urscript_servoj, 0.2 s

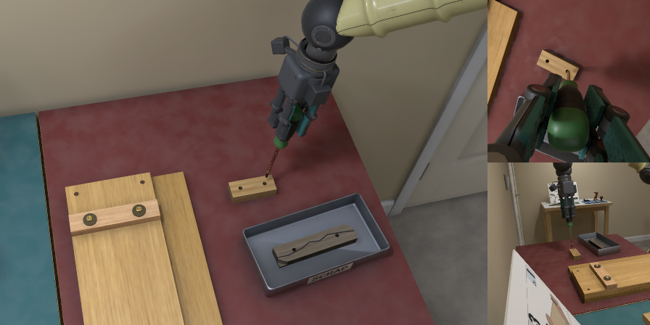R joints 141 34 23 107 -44 -48 46, 726 -257 200, 3 15 -99, -26 -95 -15, 28. Torso joints 662. Base. Camera 274 316 1099, 39 -41 -82, -64 -77 8
servoj([2.4627, 0.5907, 0.3943, 1.8682, -0.7738, -0.8365, 0.7955])
rq_move(190)
set_torso([0.662])
set_base([0.000, 0.000, 0.0000])

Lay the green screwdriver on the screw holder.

servoj([2.4567, 0.5829, 0.3823, 1.8886, -0.7871, -0.7979, 0.8097])
rq_move(214)
set_base([0.000, 0.000, -0.0001])
